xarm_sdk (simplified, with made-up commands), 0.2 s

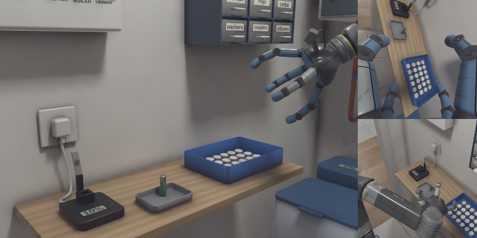R 247 -259 1117, 82 -5 -56, -6 -100 -1, 130, tips 0 -73 147, 73 0 147, 0 73 147, -73 0 147. Camera 396 546 1229, 8 -97 -22, -100 -8 0
arm.set_servo_cartesian([246.8, -259.3, 1117.5, -178.7, -55.7, -4.8])
arm.set_gripper_position(738)
arm.move_thumb(0.0, -73.2, 146.8)
arm.move_index(73.1, 0.0, 146.9)
arm.move_middle(0.0, 73.1, 146.9)
arm.move_ring(-73.1, 0.0, 146.9)

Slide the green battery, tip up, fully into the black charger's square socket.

arm.set_servo_cartesian([302.2, -267.2, 1104.5, -177.7, -61.2, -7.1])
arm.set_gripper_position(656)
arm.move_thumb(0.0, -68.2, 146.8)
arm.move_index(62.1, 0.0, 147.0)
arm.move_middle(0.0, 62.1, 146.9)
arm.move_ring(-62.1, 0.0, 146.9)
